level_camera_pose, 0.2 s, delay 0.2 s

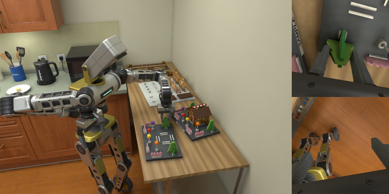R -251 612 699, 0 100 0, -49 0 -87, 110. L 105 836 1107, -1 100 2, -100 0 -10, 39. Base. Camera 914, -2 51 86, 100 3 0
R437653425500600500451500413110 L526709527499600502400500490039 B500500500

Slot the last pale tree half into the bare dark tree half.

L526709527499600502400500490053
